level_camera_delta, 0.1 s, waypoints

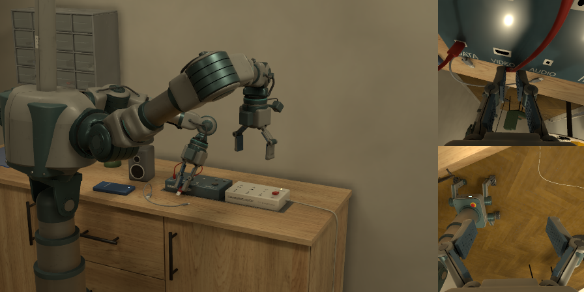R 97 513 1627, 0 100 0, 73 0 -68, 96. L -122 742 2005, -38 88 -28, 87 24 -43, 14. Base. Camera 785, 0 29 96, 100 0 0

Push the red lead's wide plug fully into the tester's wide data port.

R500500500500500500500 L500449511508469497486 B500501500
